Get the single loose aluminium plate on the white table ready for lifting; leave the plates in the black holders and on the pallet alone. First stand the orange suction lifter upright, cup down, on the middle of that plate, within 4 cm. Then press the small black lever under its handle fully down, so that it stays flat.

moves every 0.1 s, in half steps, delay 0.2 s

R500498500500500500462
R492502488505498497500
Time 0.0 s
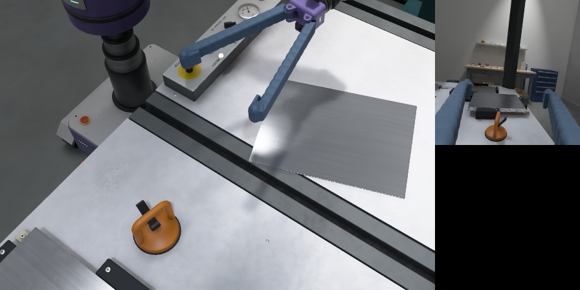C556 R487711426428507431431501572190e502620531

R481510471513494495500
R469518455521488492500
R464526446527484491500
R461528446530482489500
R461530444532480488500
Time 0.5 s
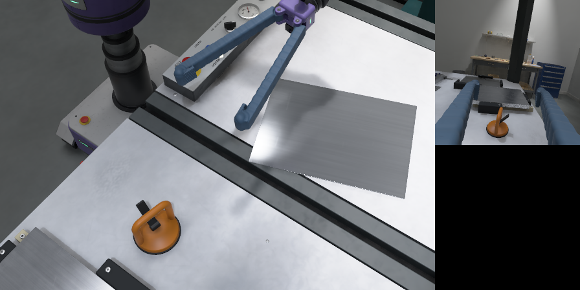C556 R483714419433517428426495567152e497613529

R461530448532478488500
R465530453530478489500
R469528455531478491500
R469528457531476491500
R471528461529474490500
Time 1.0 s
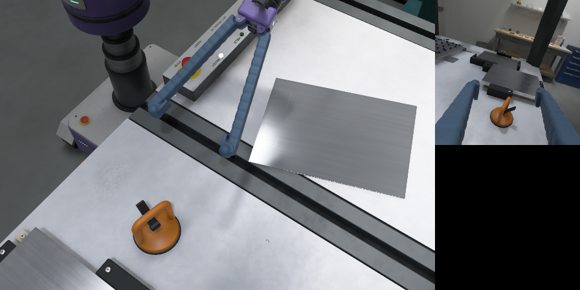C556 R472723405450542424414485549152e478592522

R471528465529474490500
R475526468527472491500
R473522469526472489500
R471520474526472489500
R473518478524470490500
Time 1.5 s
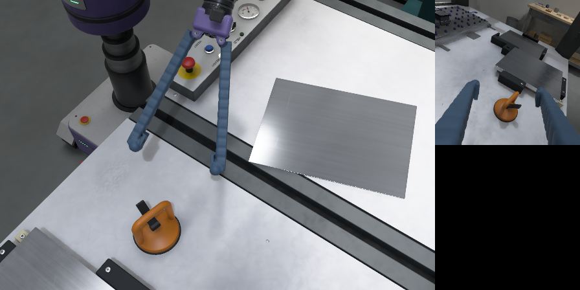C556 R465731395469561427405481524152e456577516

R472516480522468491500
R473514482521468492500
R473516487519468493500
R470518490517466494500
R472522489517466494500
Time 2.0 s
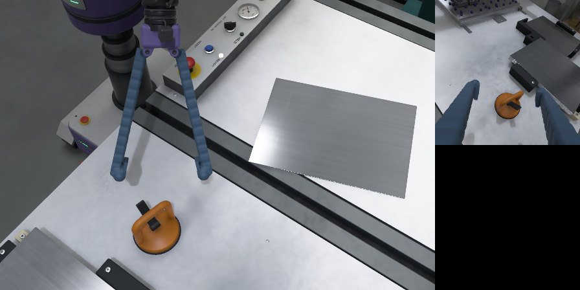C556 R458737389494577437401486493152e433567510

R471526492515466495500
R471530492513464495500
R473530491509464496500
R475530490506466495500
R479528490504470494500
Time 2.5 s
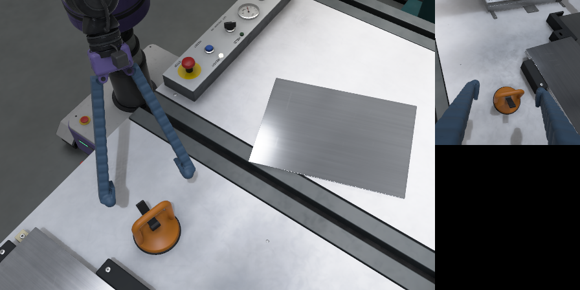C556 R449745386517586452410494457152e413568501

R481522494503474492500
R485516496502480495500
R490508498501488497500
R496502502
hold
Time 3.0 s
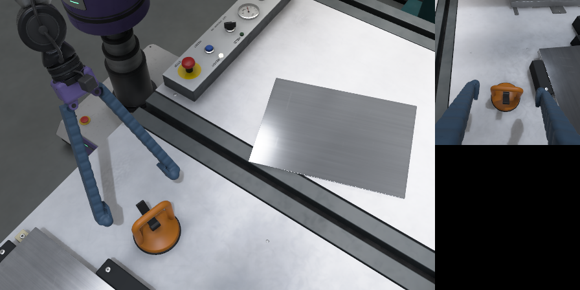C556 R444752384532586461422500437152e400575491

hold
hold
hold
hold
R501494502
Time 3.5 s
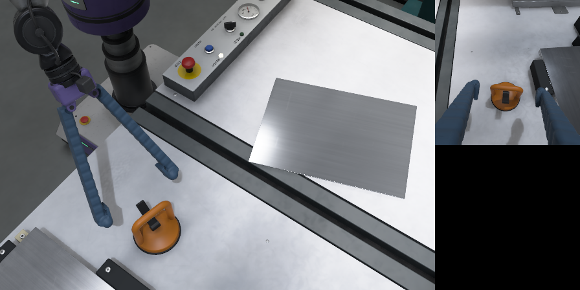C556 R443753385533586461424500435152e399576490

R502494504
hold
hold
hold
R506516495500498500500
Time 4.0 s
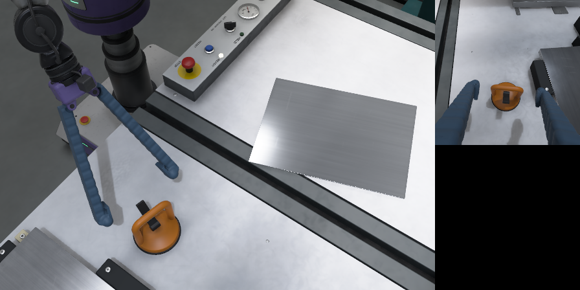C556 R444753385533586461424500436152e399575490

R514538488
R520556481500498500500
R521558478500498500500
R521552478
R520542481500500500486
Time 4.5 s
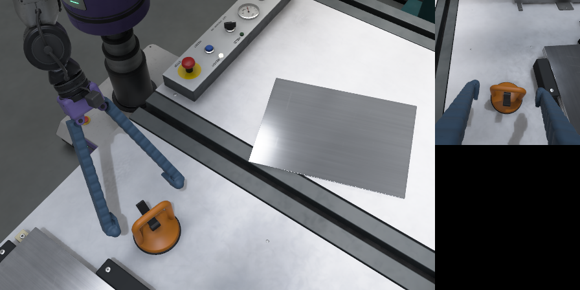C556 R446761383533587462424500435152e401581485

R515526486
R509518491497500499500
R505506493
hold
hold
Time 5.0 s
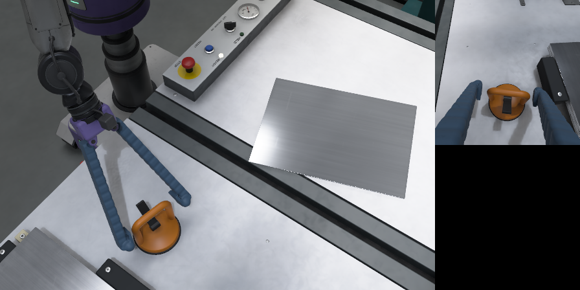C556 R450772378533587463425500434138e404591478

R501496502500500500460
R501498502500500500460
R500498500500500500460
R501498502500500500460
R501498502500500500490
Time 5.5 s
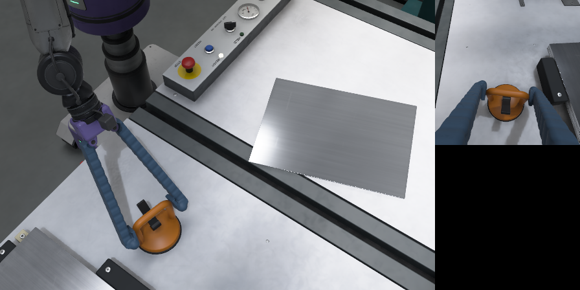C556 R450772378533586462425500434114e404592478

R501498502500500500490
R501498502500500500490
hold
hold
hold
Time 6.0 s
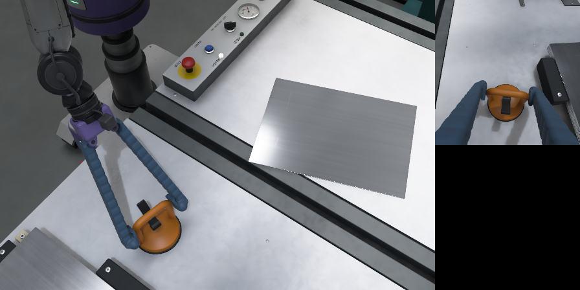C556 R450772378533586462425500434114e404592478

hold
R501474502
R504448503498500501500
R511422508497496499500
R524416517497490499500
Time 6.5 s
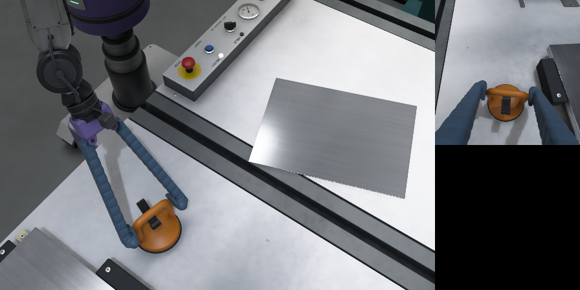C556 R451769378533586462425500434114e404591478

R548426529499486498500
R570442541500486500500
R582462548500486500500
R587474553500484500500
R590484553502484499500
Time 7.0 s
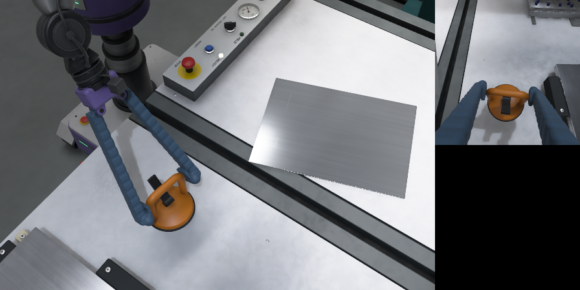C556 R460752384537586464431499428114e407578489

R590488553502484499500
R590492553502484499500
R590494553501486497500
R590496553501486497500
R590498553502484499500
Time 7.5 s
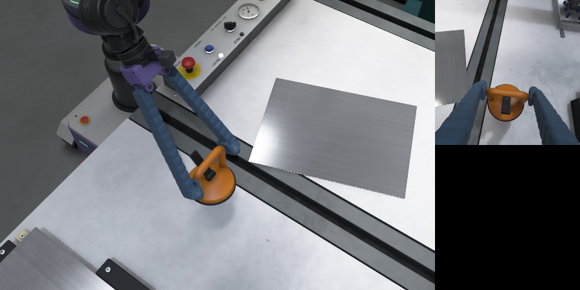C556 R487749400541586470443499418114e419575495

R588500554502484499500
R590502553502484499500
R590500553501486497500
R590500553499486498500
R588504554499484498500
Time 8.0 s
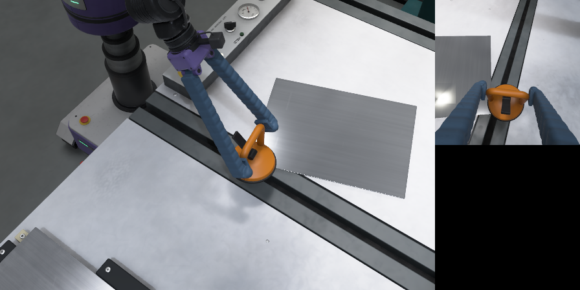C556 R512750414545586477455500411114e431576500

R588506554502484499500
R589508552502486499500
R589508552501486497500
R590508553501484497500
R587510553501484497500
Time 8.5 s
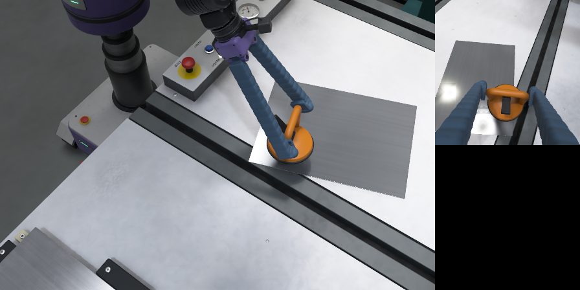C556 R534753427547587483466500406114e445579504

R586518551499486498500
R585522549499486498500
R573524544499488498500
R558528536501490497500
R538528521501496497500
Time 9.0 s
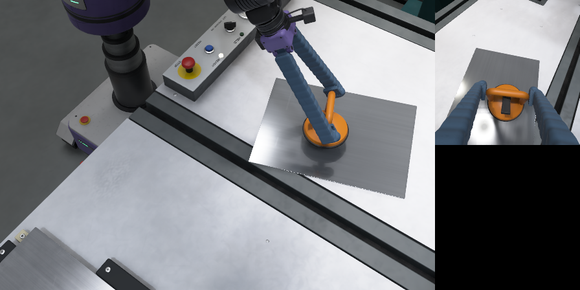C556 R560759443549587490480499402114e459586507

R520526512
R507514505500500500500
hold
hold
hold
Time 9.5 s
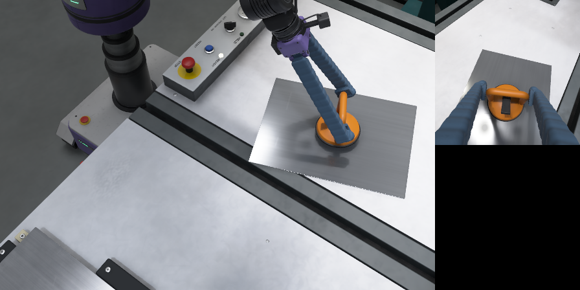C556 R568766447550586492483500401114e466593508

hold
hold
R499496498
R497496499
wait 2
R500496500
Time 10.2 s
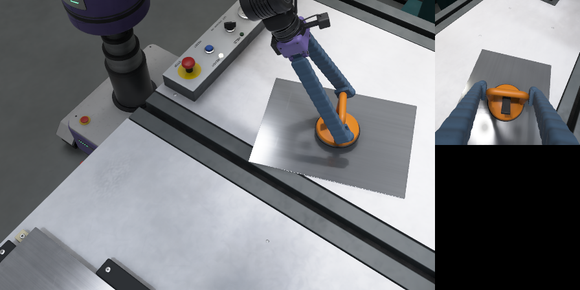C556 R567766447550586492483500401114e466593507

hold
R500502500
R498512501
R498518501
R500518500
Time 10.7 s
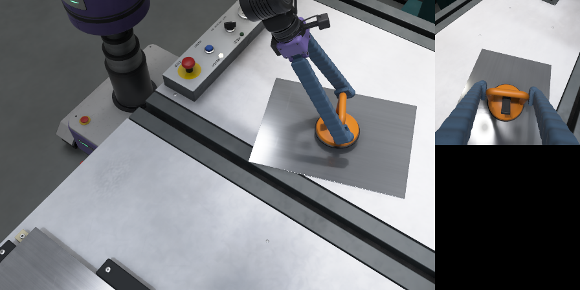C556 R567766447549586492483500401114e466594507

R500514500
R501510502
R499504503
hold
hold
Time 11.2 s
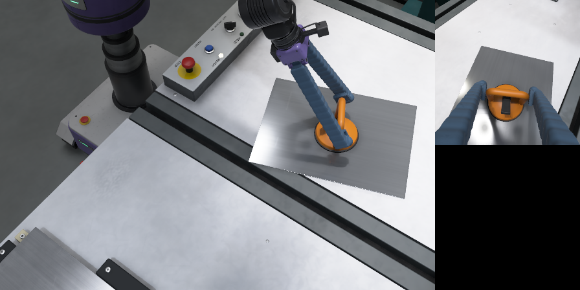C556 R567771447550586492483500401114e467597505

R500496500500500500500
hold
hold
hold
R500498500500500500524
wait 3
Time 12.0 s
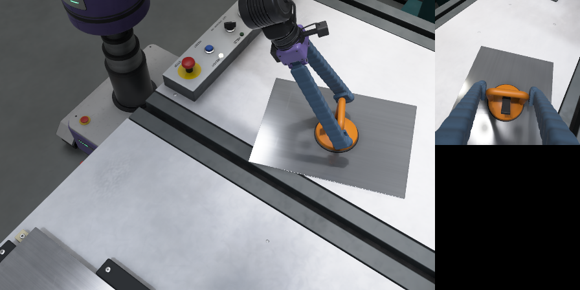C556 R568771447550586492483500401125e467597505

R493492504
R472478507500500504500
R455462509501500506500
R447456511502498508500
R452460511502498508460
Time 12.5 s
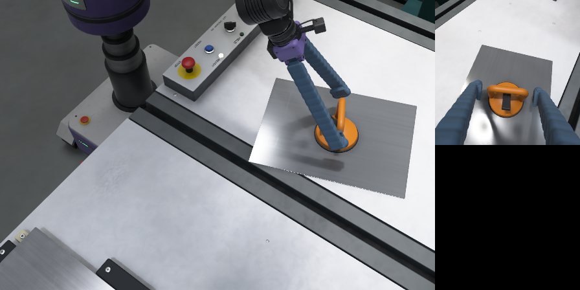C556 R564768448548587492483500401138e466594506

R462468510502500508460
R475478508501500506460
R488490504502498504460
R496496502502498504460
R500498500501500502460
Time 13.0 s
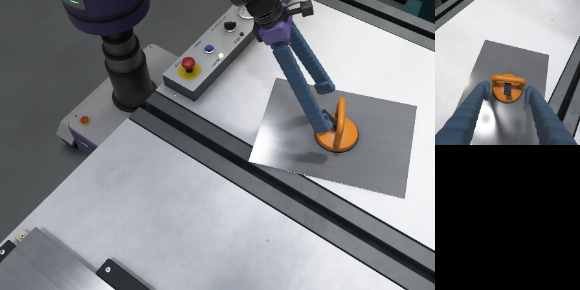C556 R554760450544589492484500401088e459584510

R501498502500500500460
R500498500500500500460
R500498500
hold
hold
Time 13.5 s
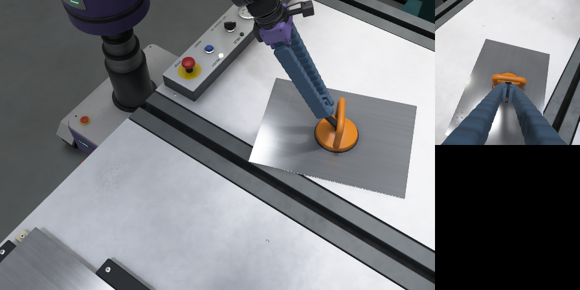C556 R553760450544590493484500401000e459584510

hold
R498510501
R496522500
R491524500
R487528500
R487532502
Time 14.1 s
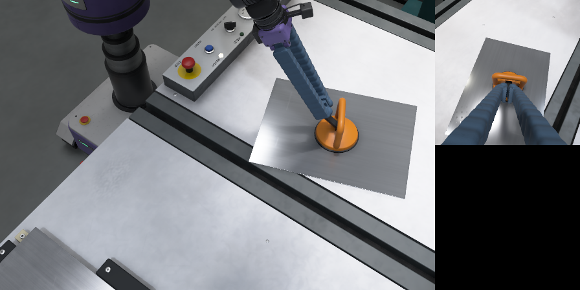C556 R553762450543590493484500401000e459585509

R487534502
R487536502
R489536501501502502500
R489538501
R492538502
